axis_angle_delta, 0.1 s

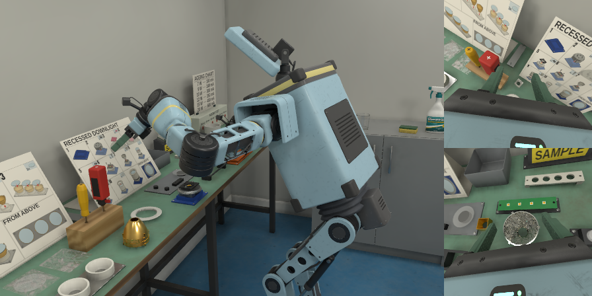R 573 -115 77, 71 30 -64, 39 -92 0, 96. L 480 525 277, 64 41 -65, 55 -84 1, 60. Base. Camera -545 1396 647, 54 -79 -29, -83 -56 -3

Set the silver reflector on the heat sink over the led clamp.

right position: 0.3 0.1 -1.4; rotation: -0.01 0.00 1.00 3.5
base: 0.0 0.0 0.0
